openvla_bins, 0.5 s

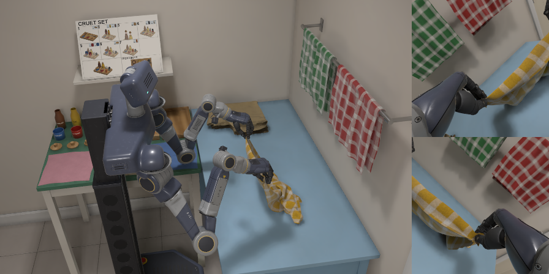R 232 164 1691, 36 69 63, 85 -51 8, 0, tips 14 41 125, 21 52 126, 4 52 125, -13 47 122, -28 48 110. L 192 -7 1941, 37 79 49, -92 24 32, 0, tips 16 -36 125, 22 -50 125, 6 -47 124, -13 -47 122, -28 -49 109. Base. Camera 2117, -4 -82 -57

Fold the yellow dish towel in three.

160 80 90 137 142 110 0 128 128 128 128 128 128 128 128 128 128 128 128 128 128 128 161 79 91 124 140 106 0 128 128 128 128 128 128 128 128 128 128 128 128 128 128 128 128 128 128
